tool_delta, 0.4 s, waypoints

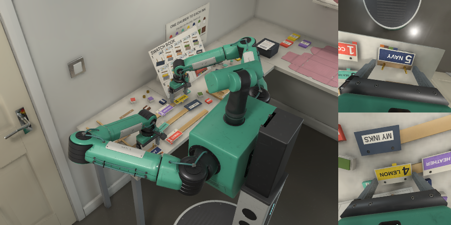R 55 1233 1477, 0 100 0, -74 0 -67, 99. L -102 1223 1060, 1 100 1, -69 1 -72, 106. Base. Camera 2055, 0 68 74, 100 0 0

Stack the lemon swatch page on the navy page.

R512520443500500499497 L495518447500500498500 B500500500
